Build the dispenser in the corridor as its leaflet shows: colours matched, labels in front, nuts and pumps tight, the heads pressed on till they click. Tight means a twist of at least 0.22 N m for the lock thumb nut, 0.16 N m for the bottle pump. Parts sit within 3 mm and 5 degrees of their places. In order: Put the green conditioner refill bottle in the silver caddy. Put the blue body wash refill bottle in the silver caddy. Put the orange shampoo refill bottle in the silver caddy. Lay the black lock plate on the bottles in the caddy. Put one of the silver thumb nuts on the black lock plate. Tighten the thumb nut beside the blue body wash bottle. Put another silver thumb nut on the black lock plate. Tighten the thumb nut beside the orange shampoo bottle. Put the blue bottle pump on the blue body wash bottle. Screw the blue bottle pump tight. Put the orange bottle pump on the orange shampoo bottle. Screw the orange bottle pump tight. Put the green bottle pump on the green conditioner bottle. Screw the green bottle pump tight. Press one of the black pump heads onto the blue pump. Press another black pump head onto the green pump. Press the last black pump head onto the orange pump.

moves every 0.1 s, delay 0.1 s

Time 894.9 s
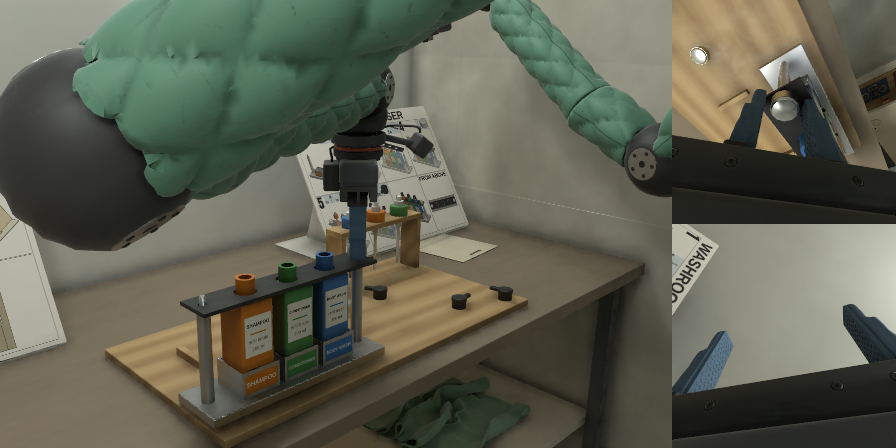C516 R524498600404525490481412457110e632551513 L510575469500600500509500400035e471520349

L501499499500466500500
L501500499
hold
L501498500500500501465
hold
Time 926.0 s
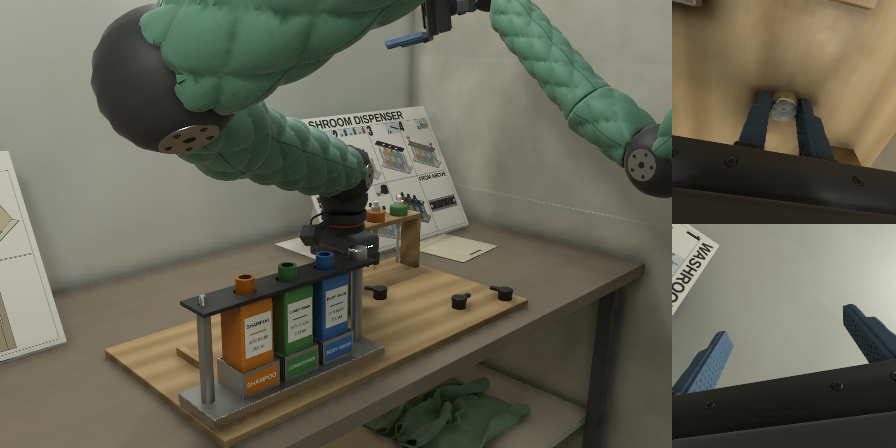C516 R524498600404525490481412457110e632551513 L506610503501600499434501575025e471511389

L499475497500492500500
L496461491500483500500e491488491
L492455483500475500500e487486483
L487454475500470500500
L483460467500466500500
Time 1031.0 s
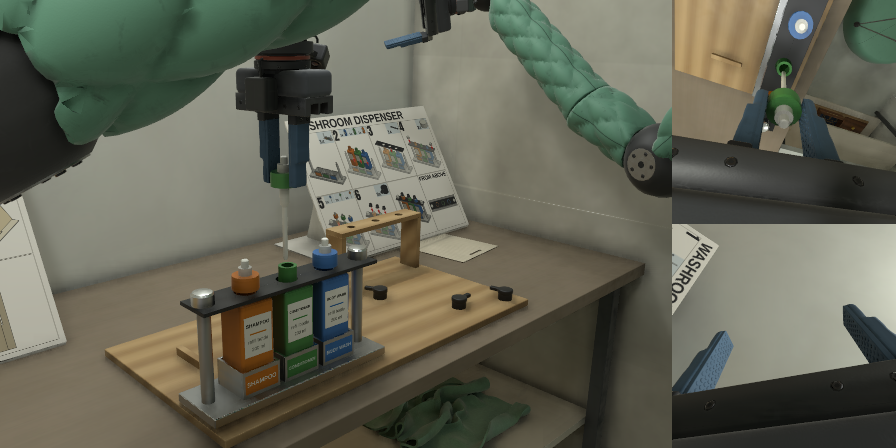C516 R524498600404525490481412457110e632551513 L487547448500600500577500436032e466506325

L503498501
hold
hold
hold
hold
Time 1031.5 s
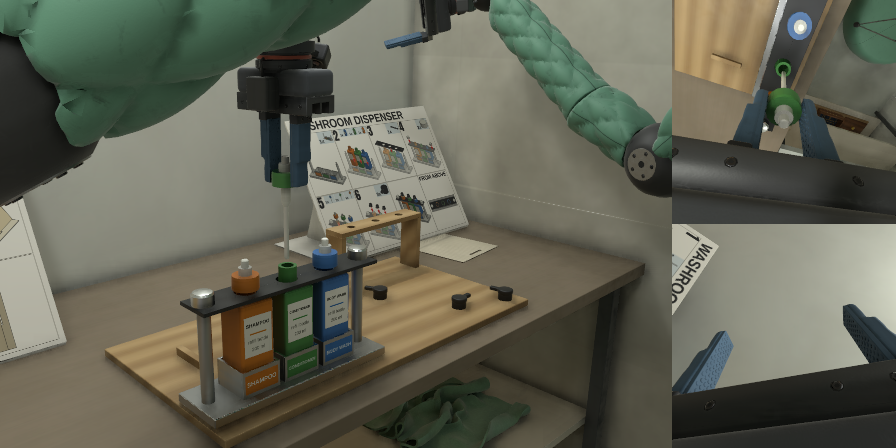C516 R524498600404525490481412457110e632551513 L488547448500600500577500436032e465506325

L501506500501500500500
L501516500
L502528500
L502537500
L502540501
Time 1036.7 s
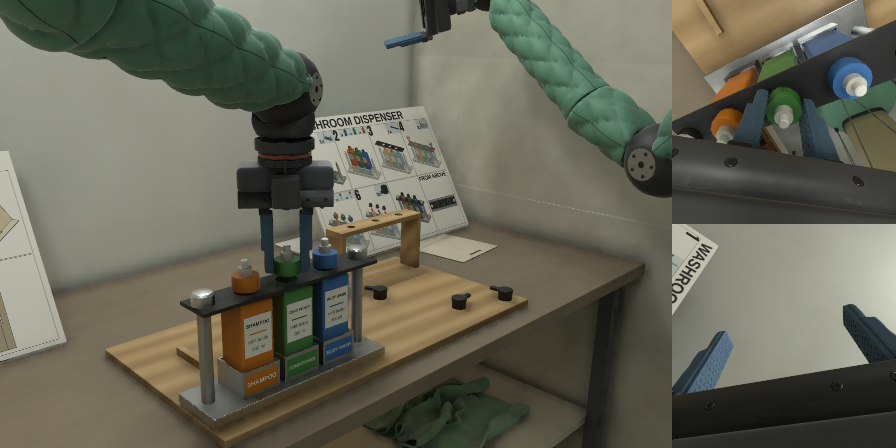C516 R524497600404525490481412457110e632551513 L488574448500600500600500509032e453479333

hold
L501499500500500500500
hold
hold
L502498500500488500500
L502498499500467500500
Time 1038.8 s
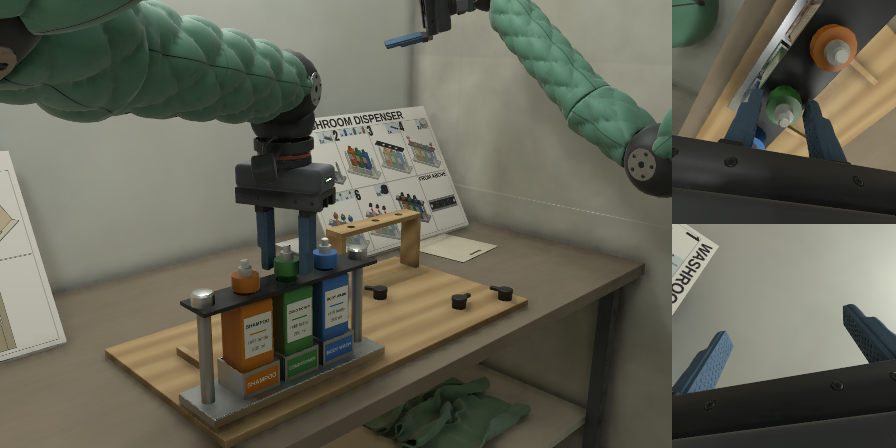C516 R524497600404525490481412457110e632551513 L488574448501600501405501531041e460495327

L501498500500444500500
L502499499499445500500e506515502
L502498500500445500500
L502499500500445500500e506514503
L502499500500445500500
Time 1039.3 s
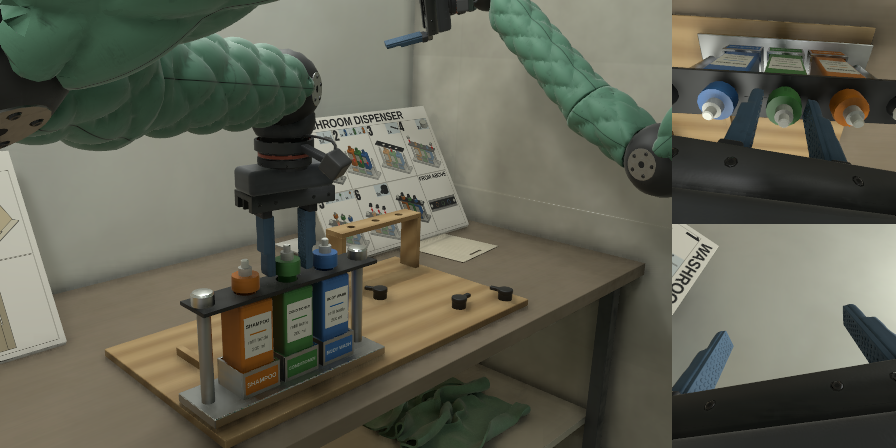C516 R524497600404525490481412457110e632551513 L488574448501600501422501437041e463501325

L501498500500445500500
L502499500499445499500e508517503
L501499500499446500500
L501499500500444500500
L501499500500444500500e510518502
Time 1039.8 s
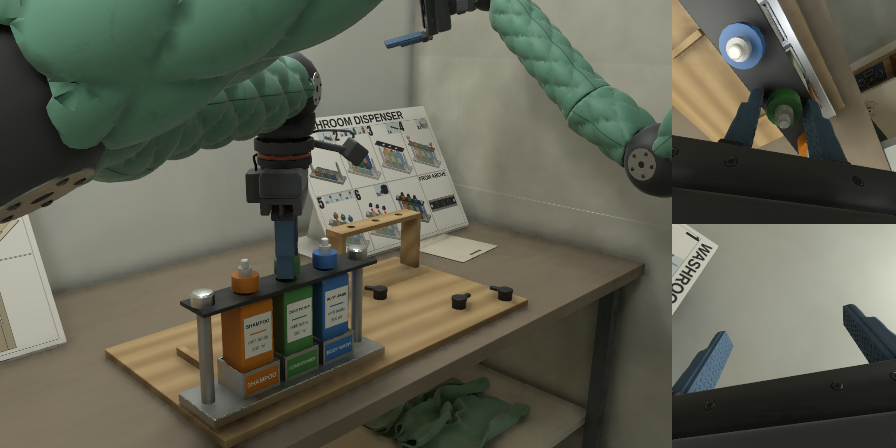C516 R524497600404525490481412457110e632551513 L488574449501600500507500400041e467509324

L502498500500444500500
L502498500499456500500
L502499499499476500500
hold
hold
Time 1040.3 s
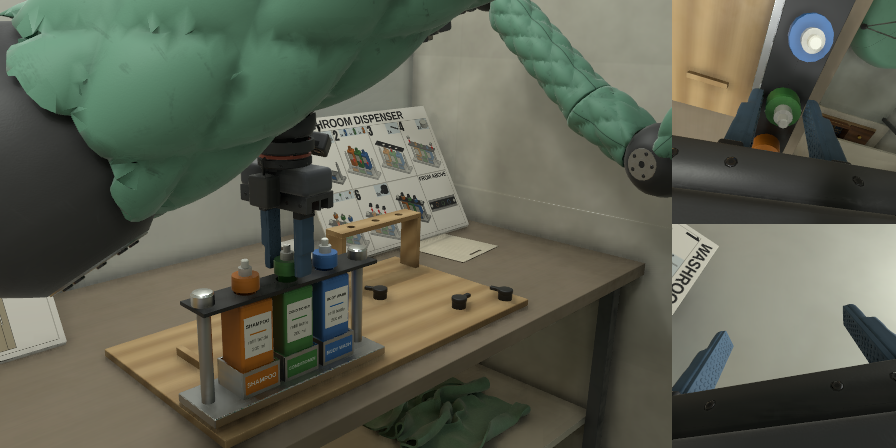C516 R524497600404525490481412457110e632551513 L488574448501600500576499435041e471516323

L501499500500501501460
hold
L502498500500500500500
hold
L502498500500512500500
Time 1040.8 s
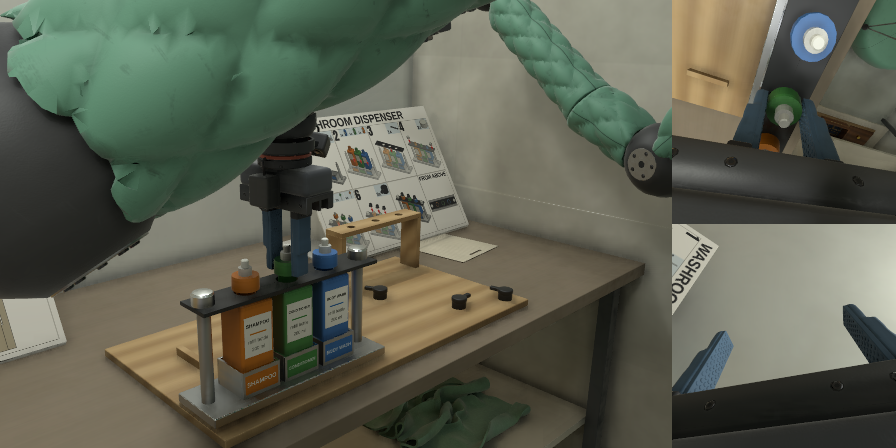C516 R524497600404525490481412457110e632551513 L488574448501600500577500436032e471516323

L502498500501533500500e492490507
L502498500501549500500
L501498500501555500500
L501499500501555500500e490485508
L502499501501555500500
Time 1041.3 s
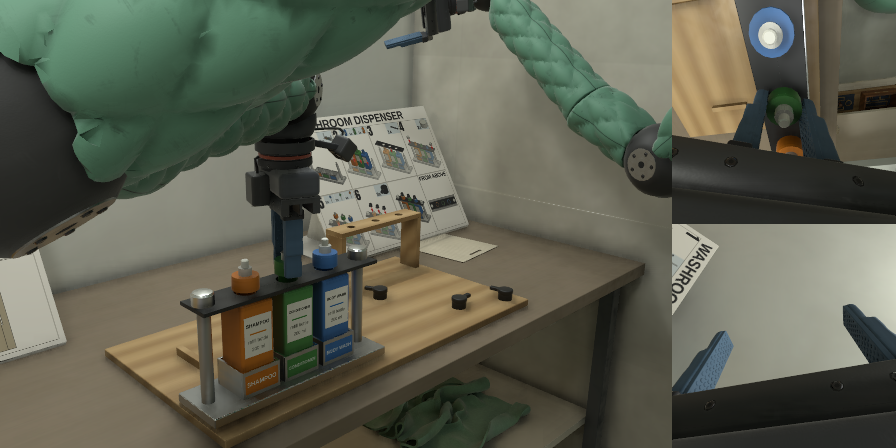C516 R524498600404525490481412457110e632551513 L488574448500600500528500404032e468511323

L502498501501555500500
L502498501501556500500
L501499500501555500500e492487507
L502498500501555500500
L502498500501555500500
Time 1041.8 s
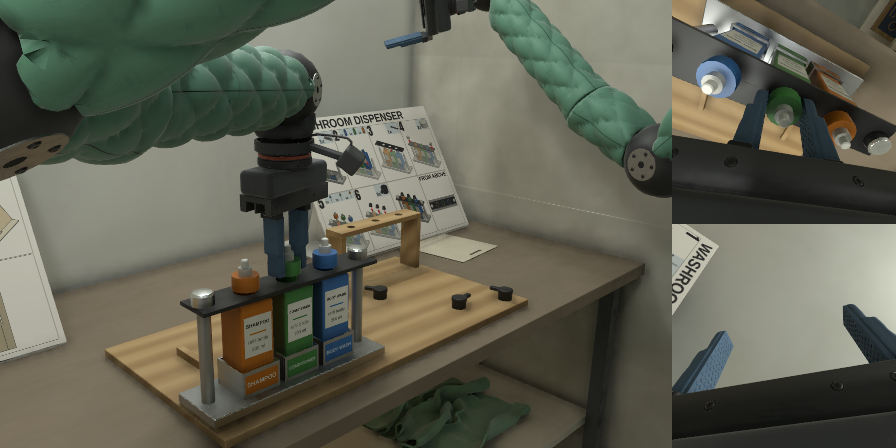C516 R524498600404525490481412457110e632551513 L488574448501600500436500423032e464503325

L502499500501555500500
L502499500501556500500e493487508
L502499500501555499500
L502499500501555499500
L502498500501555499500
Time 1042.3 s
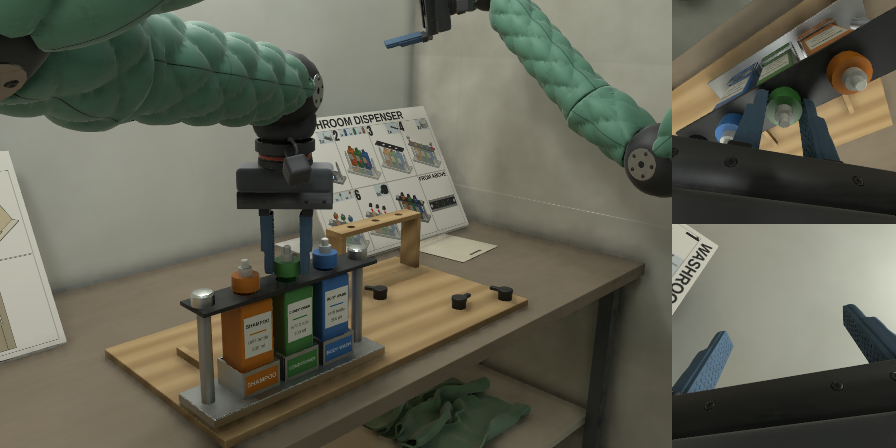C516 R524497600404525490481412457110e632551513 L488575448500600500401500510032e460496327

L502498500501554500500
L502499500500556500500e494489510
L502499500500556500500
L502498500500555500500
L502498500501555500500
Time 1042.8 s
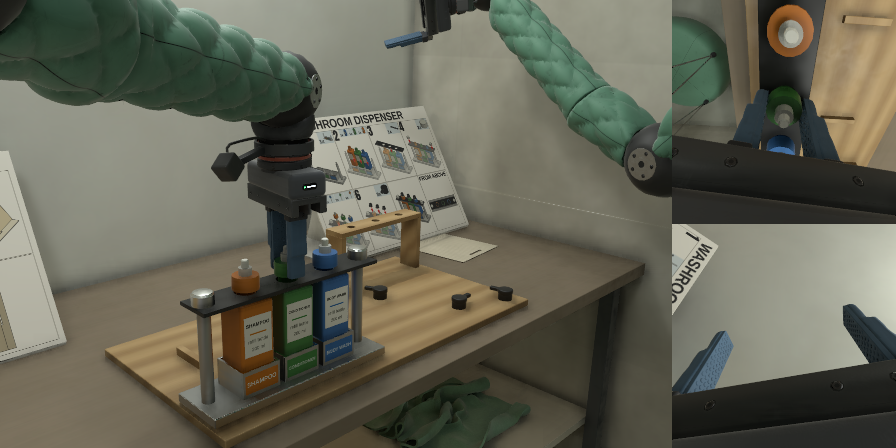C516 R524497600404525490481412457110e632551513 L488575448501600500453500588032e457490329

L502498500501555500500e495490509
L501498500501555500500
L501499500501556500500
L501499500501555500500
L502498501501556500500e495489511
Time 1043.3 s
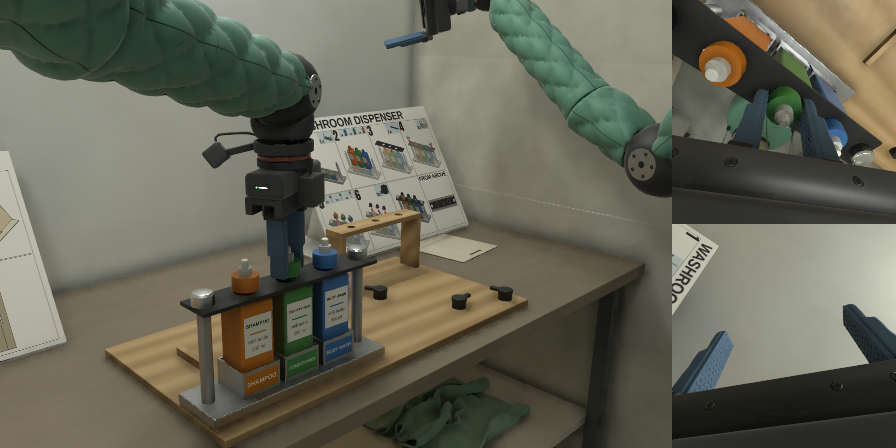C516 R524497600404525490481412457110e632551513 L488575448501600500547500588032e455484331

L502498501501556500500
L502498501501557500500
L502499500501543500500
L502498500501523500500
L502498499501507499500
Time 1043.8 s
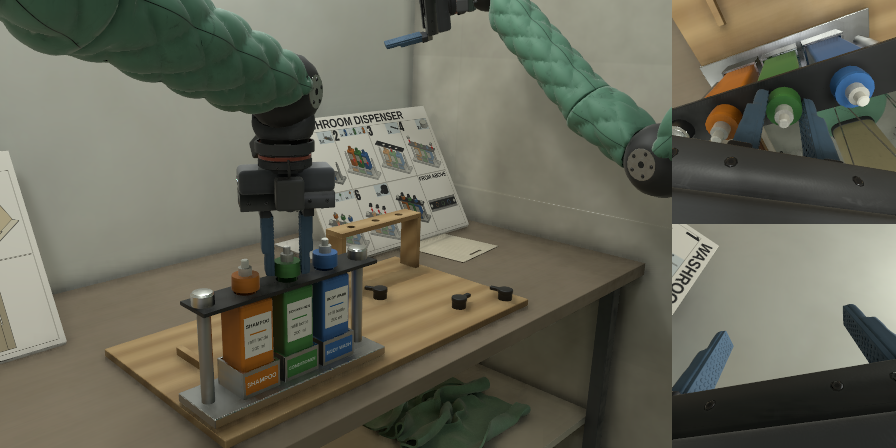C516 R524498600404525490481412457110e632551513 L488575448500600500599500515032e453479334

hold
hold
hold
hold
L502499501
hold
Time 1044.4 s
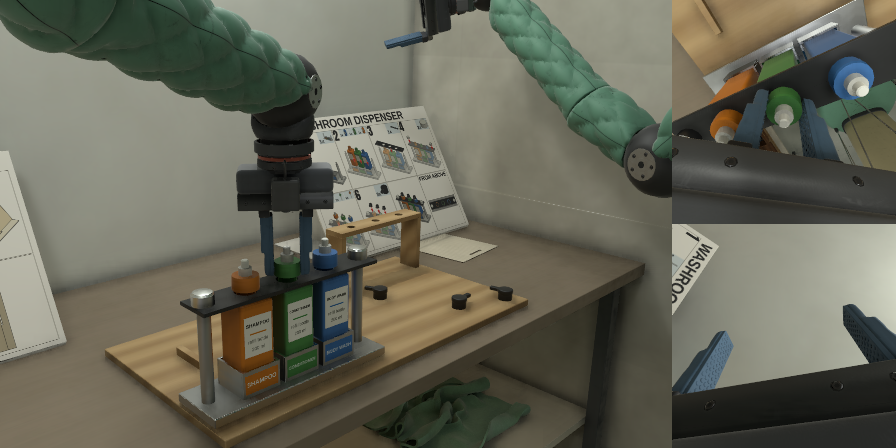C516 R524498600404525490481412457110e632551513 L488575448501600500600499509032e453479333

L502499501
hold
hold
L502498501500500500514
L502498501500500500509
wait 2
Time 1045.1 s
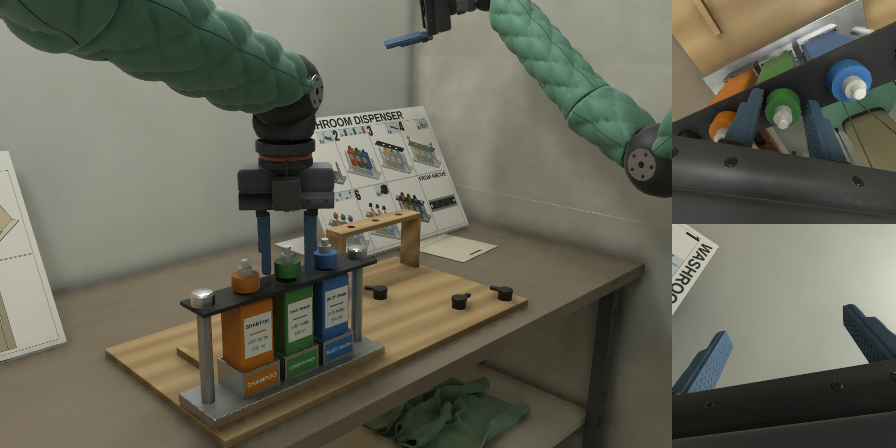C516 R524498600404525490481412457110e632551513 L488575449500600500600500509040e453479334

L501499499501488500500
L501499499500467500500
L502499499500451500500e503511502
L502498500500445500500
L502498500500445500500
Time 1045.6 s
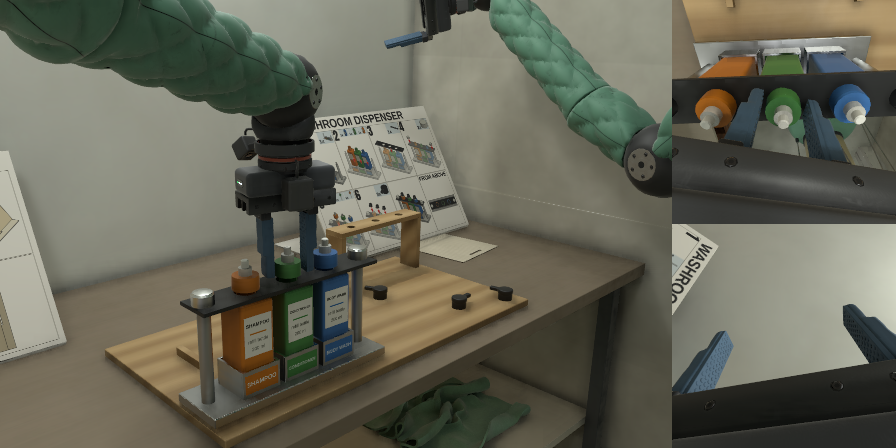C516 R524497600404525490481412457110e632551513 L488575449501600500584499555041e454481333

L502499500499445499500e503512502
L501499500499446499500
L501499500499444500500
L501498500499444500500
L502499500500444500500
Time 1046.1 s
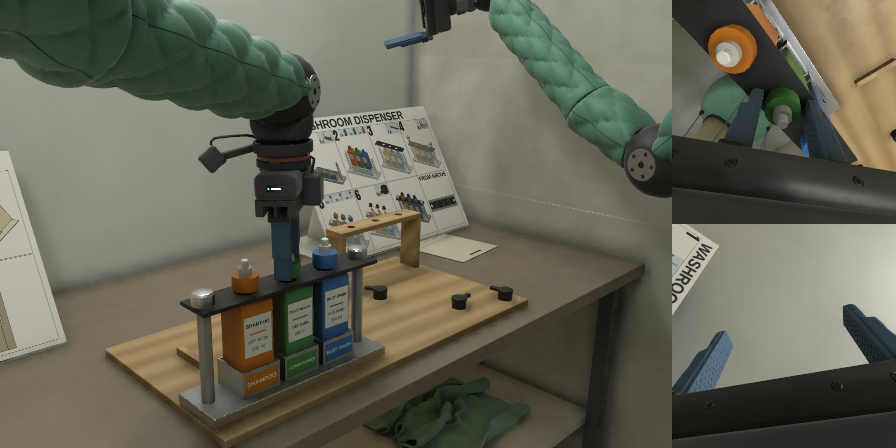C516 R524498600404525490481412457110e632551513 L488575449502600500502500600041e456486330

L502499500500445500500e504512502
L502499500499445500500
L501498500499444500500
L501499500499444500500
L502499500500444500500
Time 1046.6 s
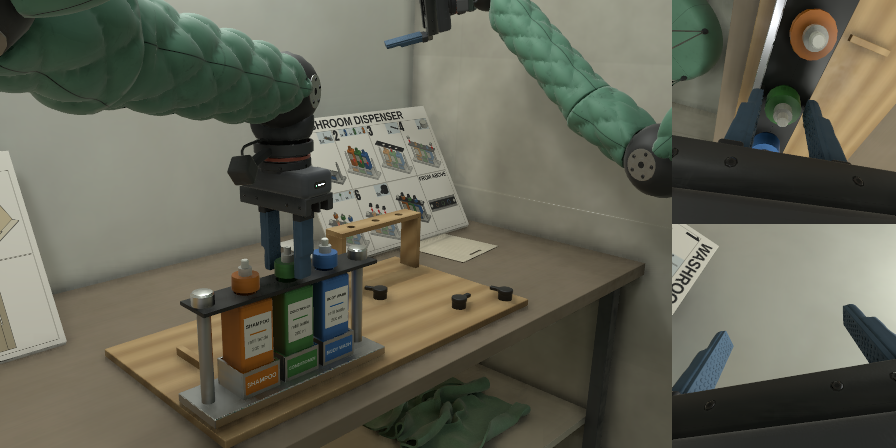C516 R524498600404525490481412457110e632551513 L488575449501600501418501557041e458492328

L502498500500444500500e505513502
L501498499499445500500
L501498500499445500500
L502499500499444500500
L502499500500444500500e507515502
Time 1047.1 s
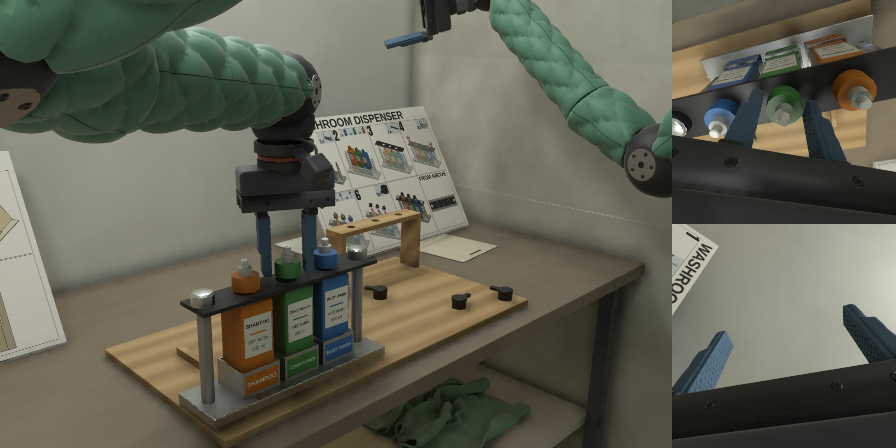C516 R524497600404525490481412457110e632551513 L488575449501600501407501463041e461499326

L501499500500445500500
L501498500500446500500
L502499500499445500500
L502499500499445500500e507516504
L502499500500445500500
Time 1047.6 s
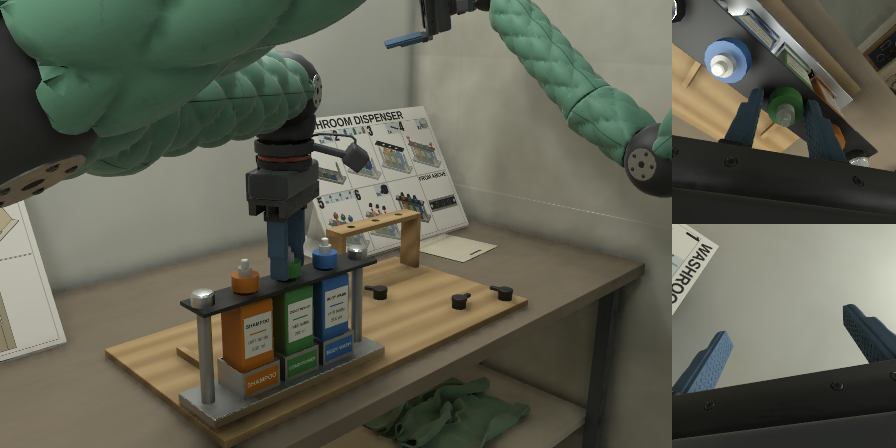C516 R524497600404525490481412457110e632551513 L488575449501600500479501402041e466506324

L501498500500444500500
L502499499499444500500
L501499500499444500500e510518504
L501499500500457500500
L501498500500478501500
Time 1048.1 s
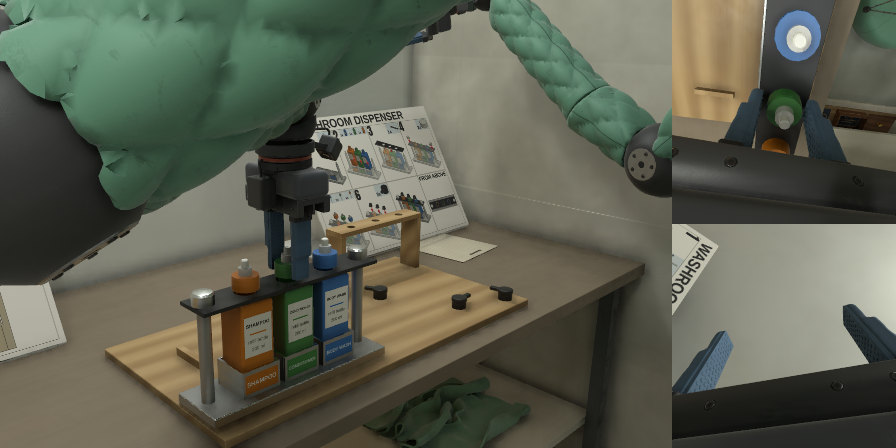C516 R524497600404525490481412457110e632551513 L488575449501600500573500432040e471515323

hold
hold
L501499500500500500460
hold
hold
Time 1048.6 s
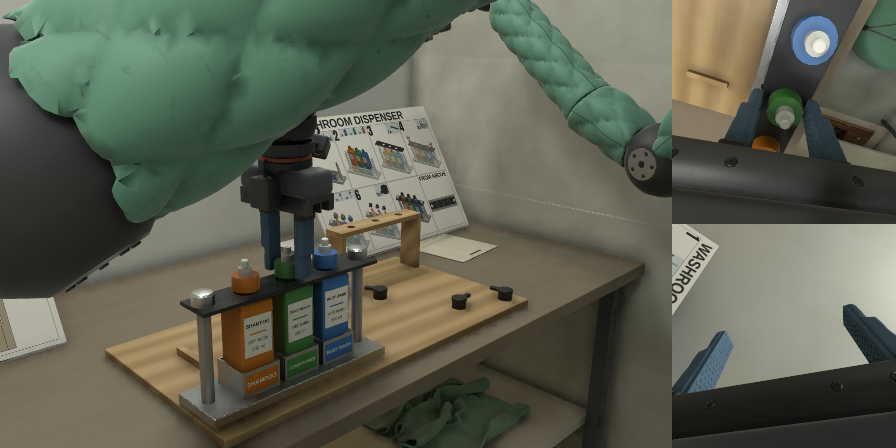C516 R524498600404525490481412457110e632551513 L488575449501600500577500436040e471516323

hold
hold
hold
L502498500500512500500
L502498500500534500500
L502498500501551500500e489485507
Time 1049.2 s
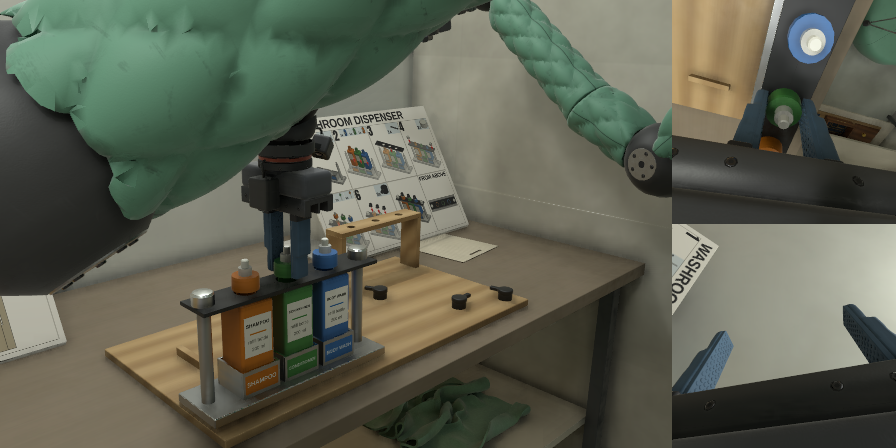C516 R524497600404525490481412457110e632551513 L488575449500600500569500427032e471516323

L501498500501556500500
L501498500501558500500
L501498501501558500500
L501498500501558501500e490484509
L501499500501557501500
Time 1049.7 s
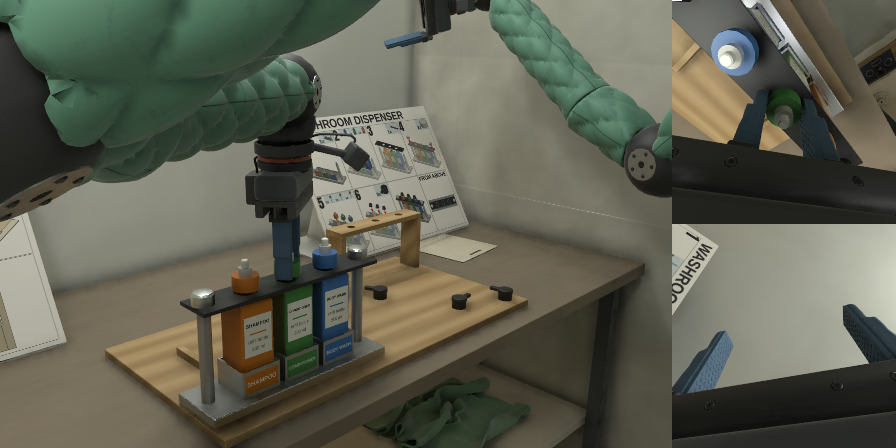C516 R524497600404525490481412457110e632551513 L488575449501600500476501403032e466508324

L501498500501557500500
L502498501501557500500
L502498501501557500500e492487509
L502499501501557500500
L502498500501557500500
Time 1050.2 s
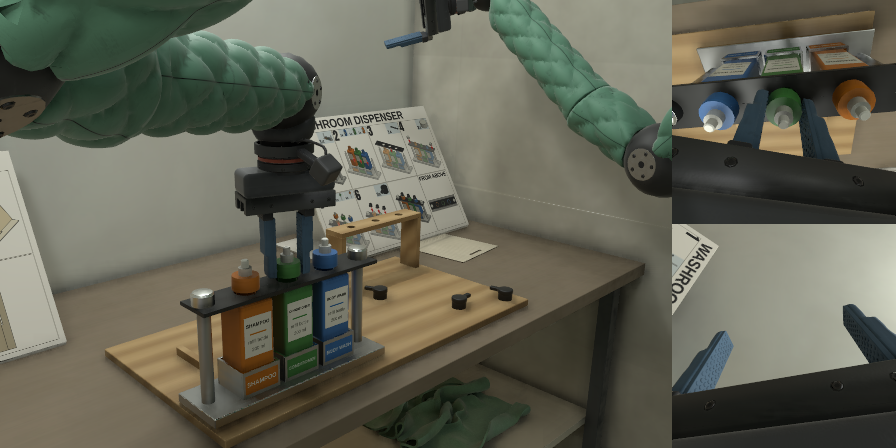C516 R524498600404525490481412457110e632551513 L488575449501600500405501469032e462500326

L502498500501558500500
L502498500501557500500e494489509
L502498500501557500500
L502498500501557500500
L502499500501557500500e494489510
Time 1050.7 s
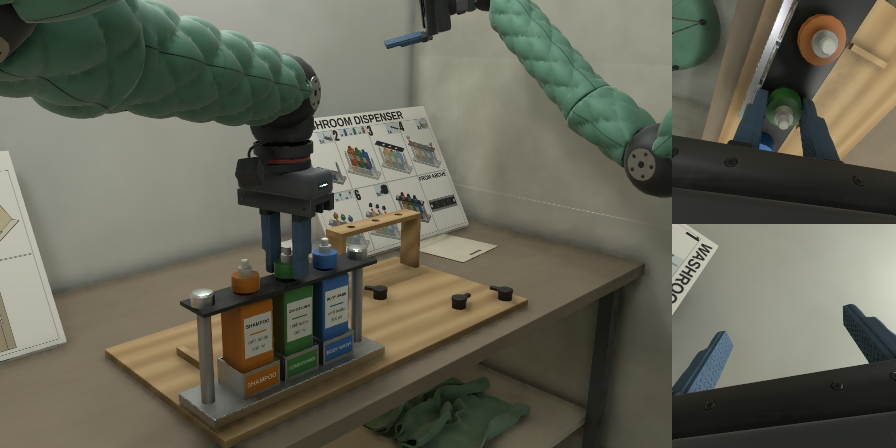C516 R524497600404525490481412457110e632551513 L488575449501600500424501565032e459493328

L502499500501558501500
L502498500501559501500
L502498501501550500500
L501498501501534500500
L501498501501523500500
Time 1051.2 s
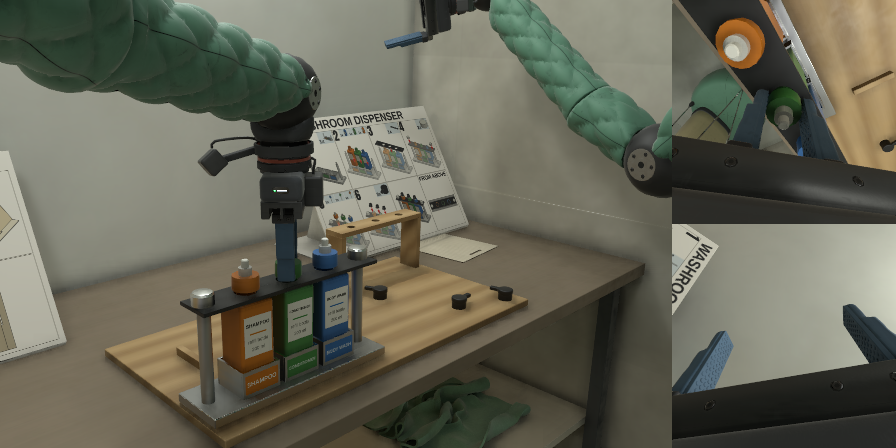C516 R524498600404525490481412457110e632551513 L488575448502600499507500600032e456487330

L501498501501518500500
L502498501501518501500
L502498500501519501500e498496507
L502498500501518500500
L502498501501518500500
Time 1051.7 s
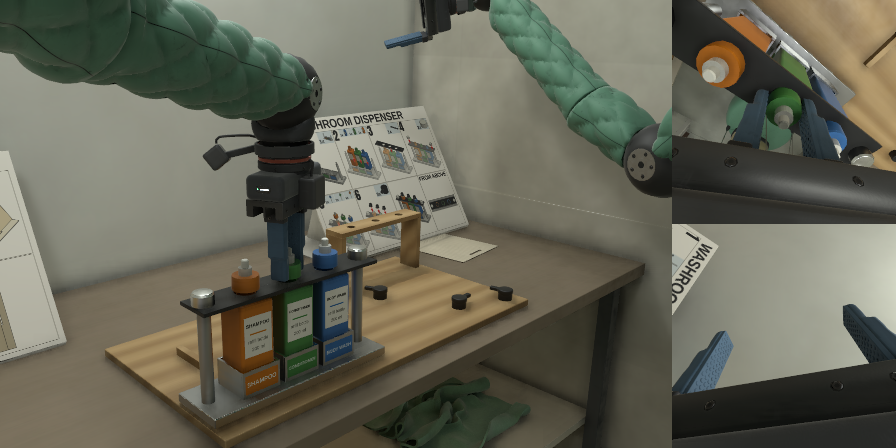C516 R524497600404525490481412457110e632551513 L488575448501600499543500590032e455485332

L502498501501516500500
L502498500501512500500
L502498500501508499500
L502499500501506500500
L502499500501506500500
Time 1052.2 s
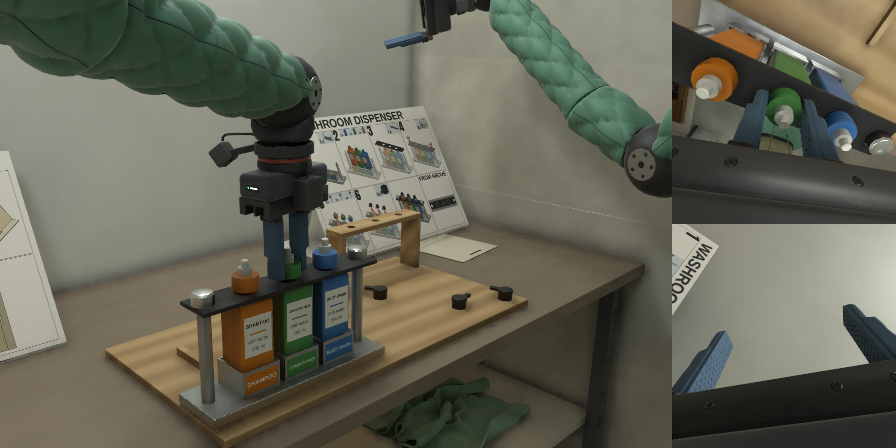C516 R524498600404525490481412457110e632551513 L488575449501600500558500581031e455484332

L501498500500499500500
L501498500
hold
hold
hold
L502498500500506500500
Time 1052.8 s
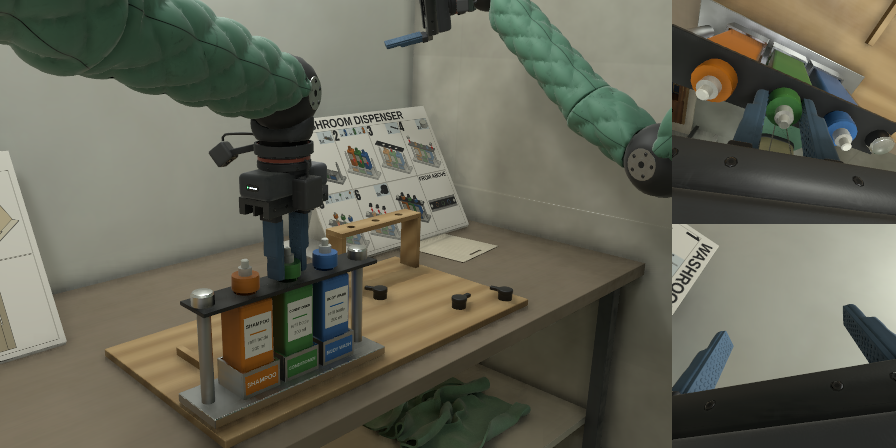C516 R524498600404525490481412457110e632551513 L488575449501600500558500581031e455484332

L502498500500511500500
hold
L502498500500504500500
hold
hold
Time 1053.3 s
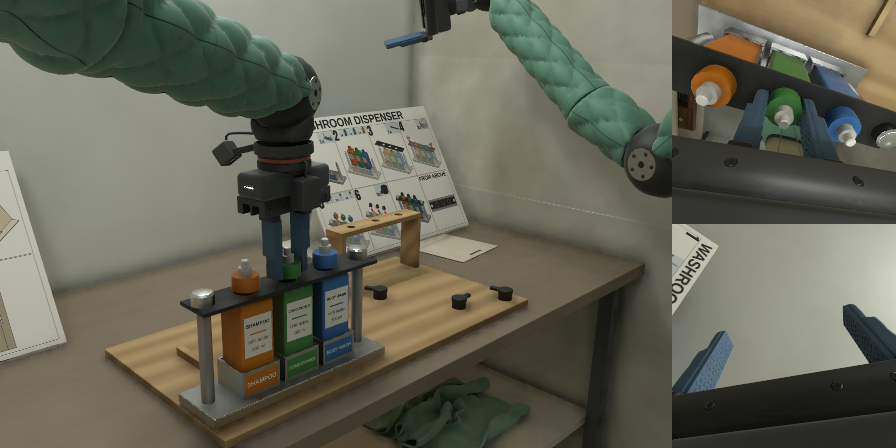C516 R524498600404525490481412457110e632551513 L488575449501600499566500575031e455483332

L502498500500501500514
L501498500500501500510
hold
L501499500
L502497500
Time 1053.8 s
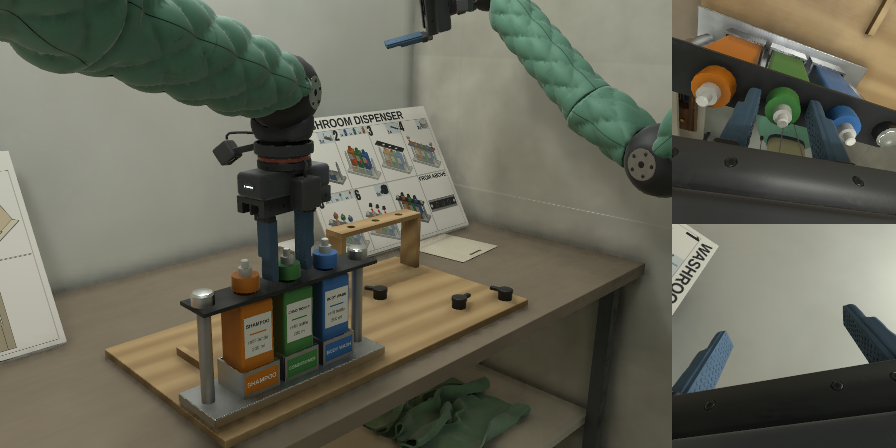C516 R524497600404525490481412457110e632551513 L488575449501600499566500575043e455483332

L502488500
L502478502
L507469513500499501500
L514469525
L520484537500498500500
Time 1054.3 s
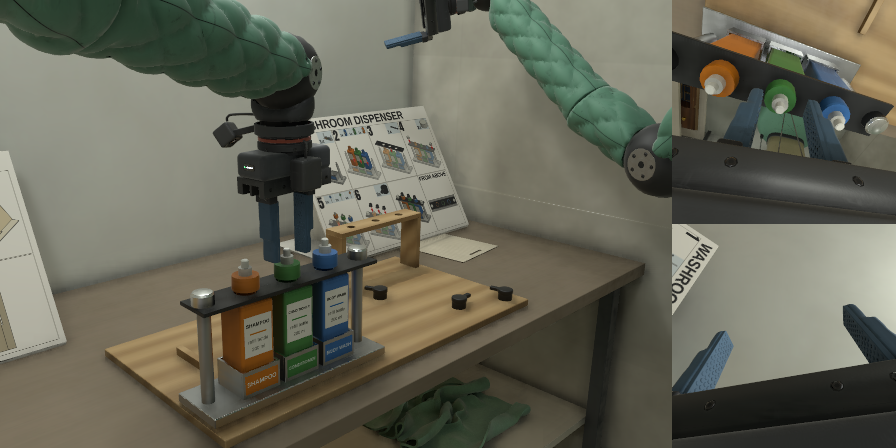C516 R524497599404525490481412457110e632551513 L488568450501600500566500575041e454481333

L523500545500498500500e500513554
L525513547500498500500e504518559
L524518546500498500500e507520556
L524520543500497500500e511523554
L524520543501497501497e513522554
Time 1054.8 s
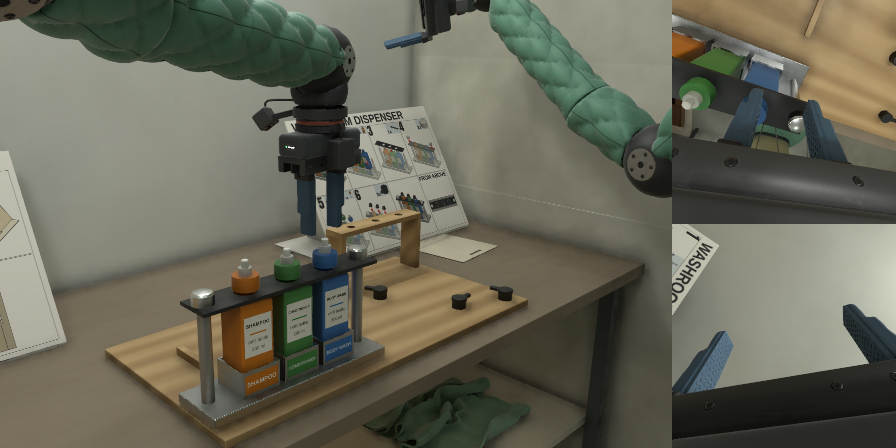C516 R524498600404525490481412457110e632551513 L499569472501600499564500577041e454487357

L523519543501497501500
L523520543
L523521543501498500500
L524521544501498500500
L523522543501497501500
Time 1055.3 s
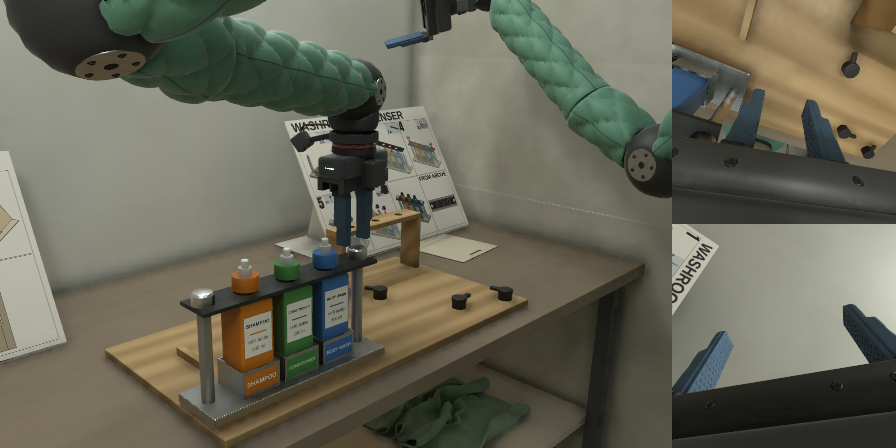C516 R524498600404525490481412457110e632551513 L510580495501600500560500580038e462497381

L522524542
L518531534500498501500
L514535527
L509534515501499500500e519516522
L503526505e513513511
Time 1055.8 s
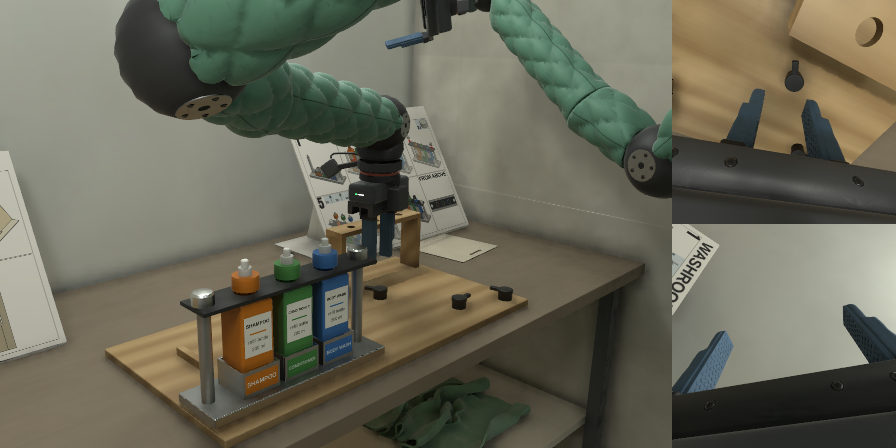C516 R524498600404525490481412457110e632551513 L520595515500600499557501582038e473507402

L499513499e507508505
hold
hold
hold
hold
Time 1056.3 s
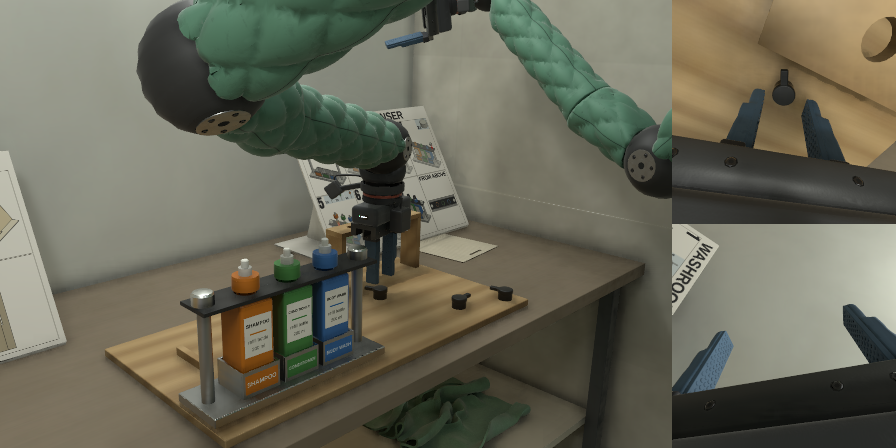C516 R524498600404525490481412457110e632551513 L521602516500600500557500582038e476510404

hold
L499499498
L498499497
hold
hold
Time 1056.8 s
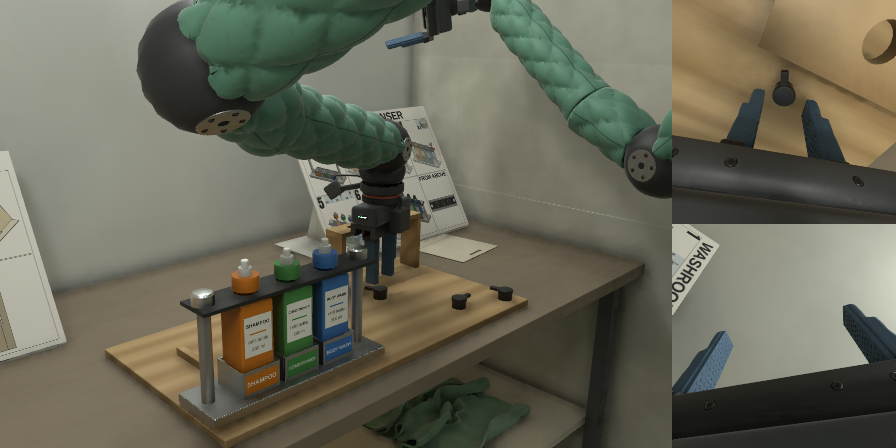C516 R524498600404525490481412457110e632551513 L520602516500600500557500582038e476510403

hold
hold
L501507499500498500500
L502515499
L502518498500498500500
L500514498500499500461
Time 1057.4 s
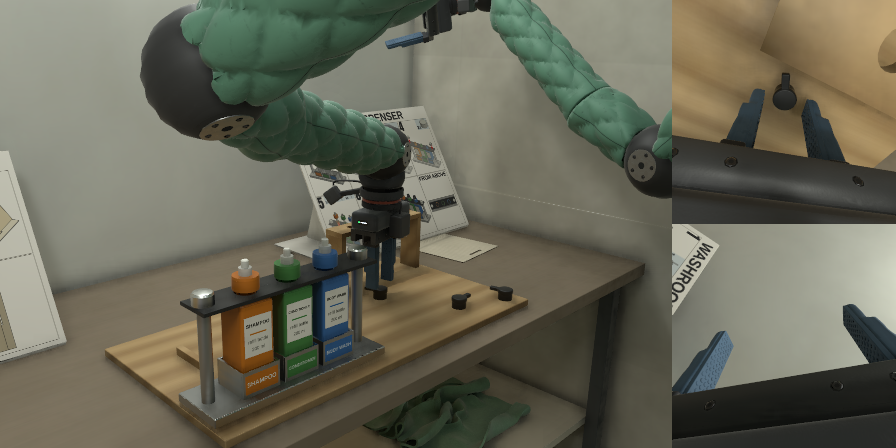C516 R524498600404525490481412457110e632551513 L521606516500600500555500583038e477511404

L499508499
hold
hold
L501496498
L500486498500498500500
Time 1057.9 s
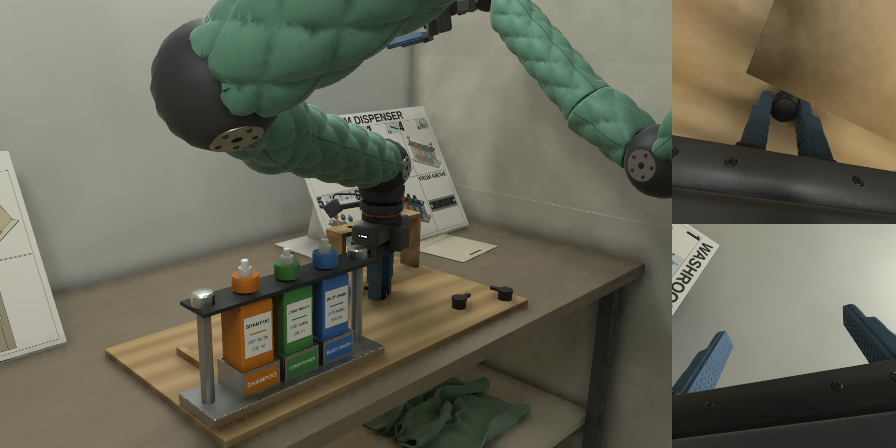C516 R524498600404525490481412457110e632551513 L521610516500600500555500584024e478514404

L499473497500493500500
L496460491500479500500
L494453482500465500500
L491456473500457500500e486496473
L489463467500454500500e487498469
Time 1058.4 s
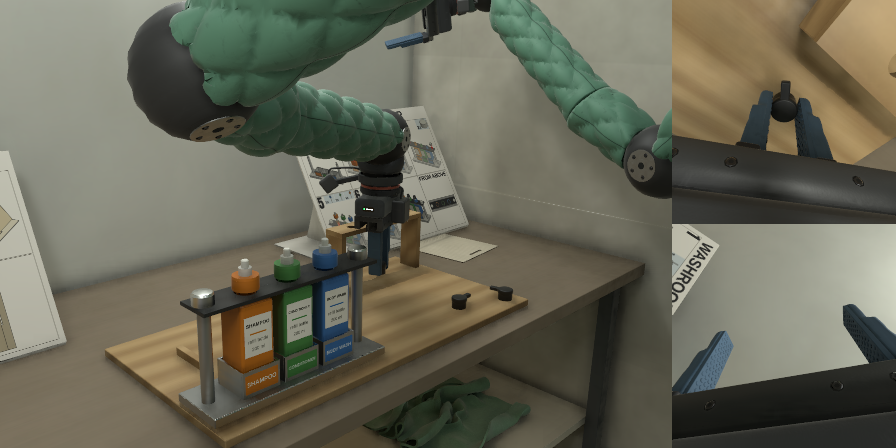C516 R524498600404525490481412457110e632551513 L519596513500600500530500595023e474510398

L487471465500454500500
L487475466499454500500
L488479466499454499500
L488479465500453500500
L488479466500454500500
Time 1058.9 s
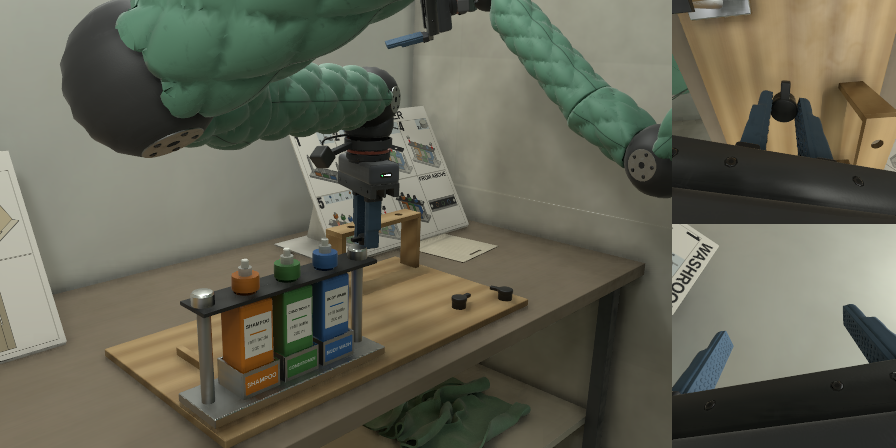C516 R524498600404525490481412457110e632551513 L513580496500600500451500587023e468511379

L488479467500454500500
L488479466499454499500e498503468
L488478464499454500500
L486476464500453500500
L486477462500453500500
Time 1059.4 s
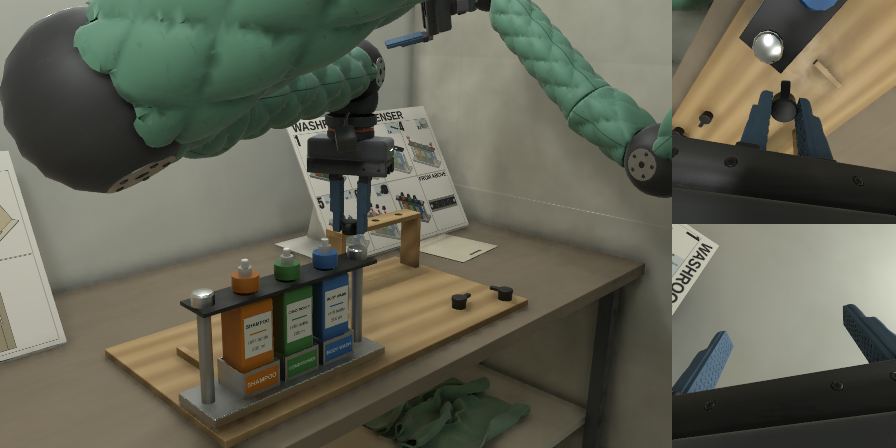C516 R524497600404525490481412457110e632551513 L506569477500600500401500516023e466513355

L485476458500454500500
L485479458499458500500
L489495468499469500500
L494510483500481500500
L499513494500491500500
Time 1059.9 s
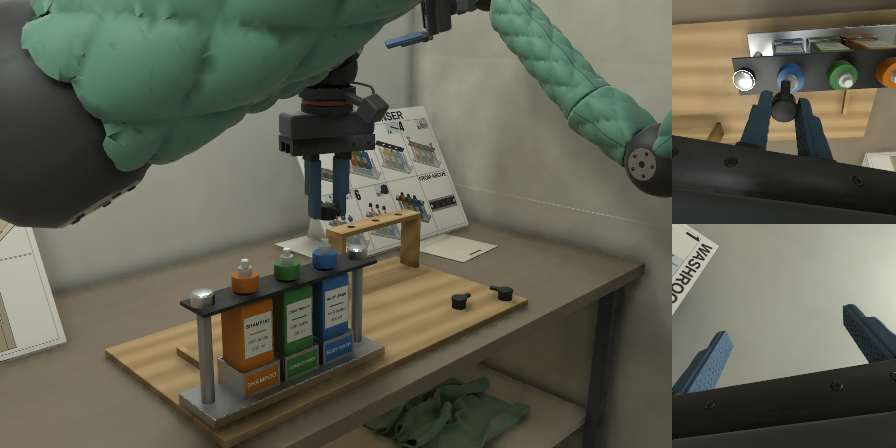C516 R524497600404525490481412457110e632551513 L499561460500600500412500452023e467513338

hold
hold
hold
hold
hold
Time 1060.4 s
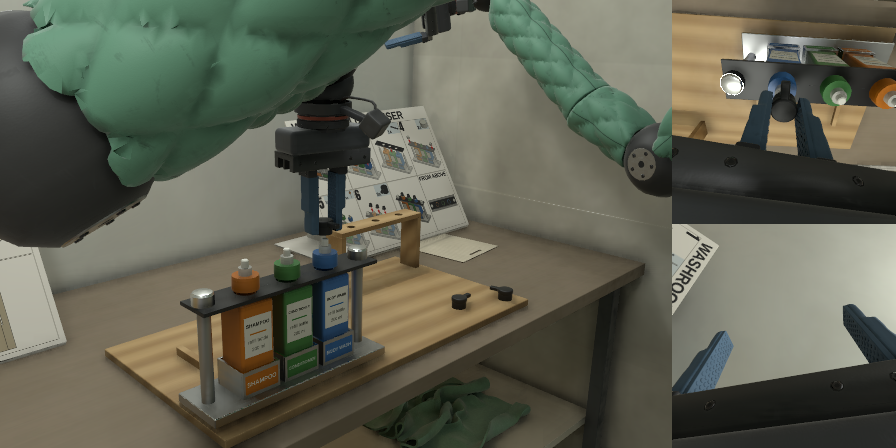C516 R524498600404525490481412457110e632551513 L499565459500600500416500445023e468514336

L502498500
L503498501e498499507
hold
hold
hold
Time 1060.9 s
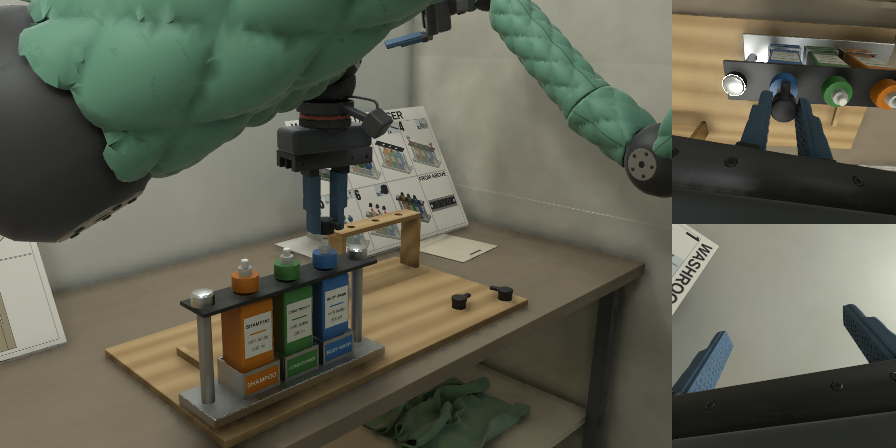C516 R524498600404525490481412457110e632551513 L499564459500600500416500445023e467514337

L501499499
L501500499
L501502499
L502504500
L502505500
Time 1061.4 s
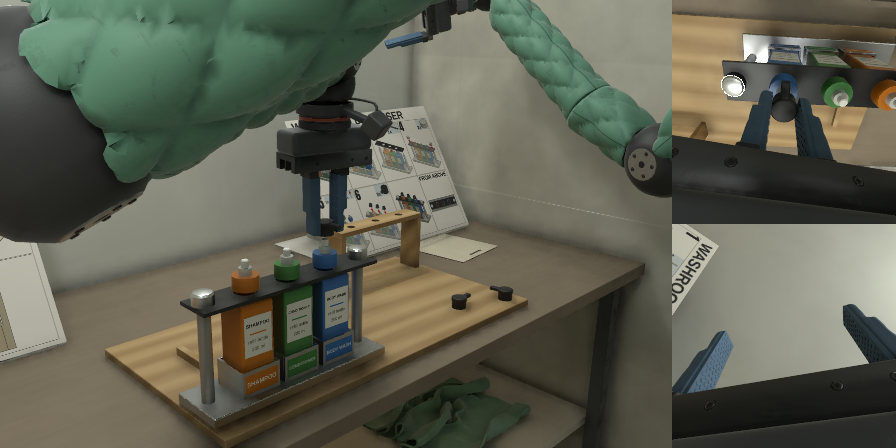C516 R524497600404525490481412457110e632551513 L499565459500600500416500445023e467514336

L501504500
L501504500
L501504499
L502505499
L502507499
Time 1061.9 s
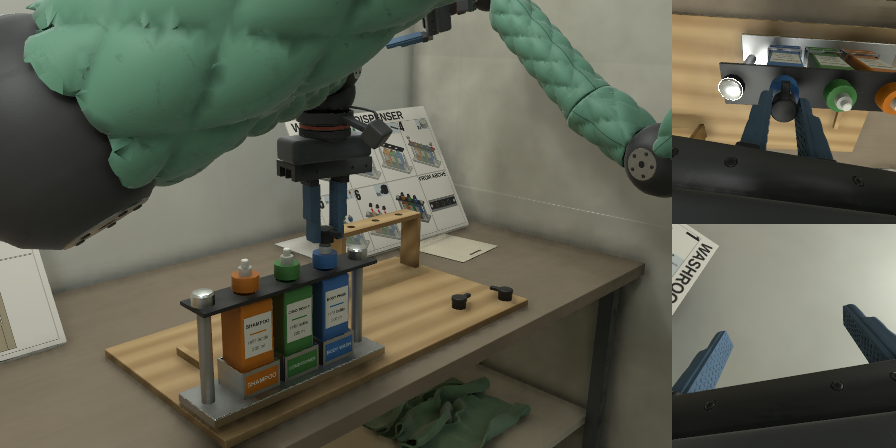C516 R524497600404525490481412457110e632551513 L499567459500600500416500445023e468515336

L501508499
L501509499
L501509499
L502509499
L501499499500500500500
